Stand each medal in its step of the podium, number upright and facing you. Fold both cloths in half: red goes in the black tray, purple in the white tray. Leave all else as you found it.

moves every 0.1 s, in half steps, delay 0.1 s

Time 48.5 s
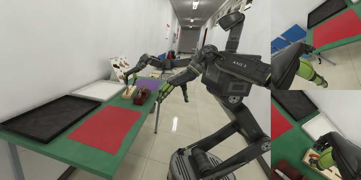C519 R494583514498600500400498509034t515522624i521571625m504571625r487572621l473574609e573551566 L545560396499600500600501499096t515512623i521394624m504394625r487393622l472396602e627530347

R488518552501494499500
R494510527500496500500
hold
hold
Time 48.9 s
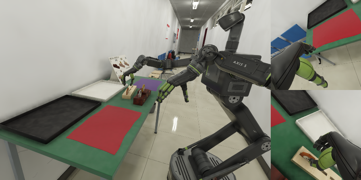C519 R490588525500600500400500504034t515522624i521571625m504571625r487572621l473574609e575552570 L545560396499600500600501499096t515512623i521394624m504394625r487393622l472396602e627530346

hold
R503510503t500502500i500497500m500498500r500498500l500498500
R503524503t500504500i500495500m500496500r500495500l500495500
R503538503t500504500i500495500m500496500
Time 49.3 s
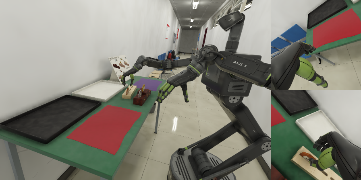C519 R490589525499600500400499504032t515523624i521570625m504570625r487571621l473573609e576552570 L545560396499600500600501499096t515512623i521394624m504394625r487393622l472396602e627530346

R503546500499500499500t500504500i500495500m500496500r500495500l500495500
R503542500t500503500i500495500m500496500r500495500l500495500
R501530501t500503500i500495500m500496500r500495500l500495500
R501512501t500503500i500494500m500496500r500495500l500495500
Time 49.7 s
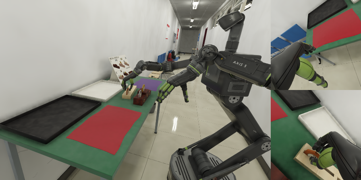C519 R490599525500600500400500504021t515527624i521563626m504565625r487564622l473566609e577556570 L545560396499600500600501499096t515512623i521394624m504394625r487393622l472396602e627530346

Rt500504500i500494500m500496500r500495500l500495500
Rt500504500i500494500m500496500r500495500l500495500
Rt500504500i500494499m500496500r500495500l500495500
Rt500504500i500494499m500496500r500495500l500495500
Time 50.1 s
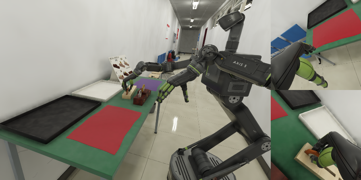C519 R490600525500600500400500504011t515532624i521556626m504559625r487558622l472559609e577557570 L545560396499600500600501499096t515512623i521394624m504394625r487393622l472396602e627530346

Rt500504500i500499500m500496500r500495500l500495500
Rt499500500m500495500r500496500l500496500
Rm500495500
Rt500501500i500498499m500498500r500497500l500498500
